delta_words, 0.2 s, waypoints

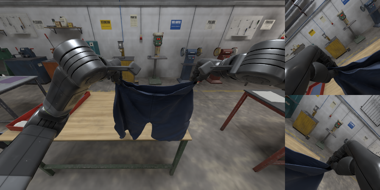R 230 170 387, -1 87 50, -6 -50 87, 0, tips 10 50 122, 22 48 125, 2 54 128, -13 47 122, -28 49 109. L -103 169 384, -1 87 50, -4 50 -86, 0, tips 16 -39 125, 22 -51 126, 3 -48 125, -12 -47 122, -27 -49 109. Base. Camera 1496, 0 54 84, 100 0 0

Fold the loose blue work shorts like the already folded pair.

R up 1 near 1t510534478i496478488m503481490r500501500l500500500 L up 1 near 1 tipaway 0t506456474i496527486m502512493r500499500l500500500 B500500500
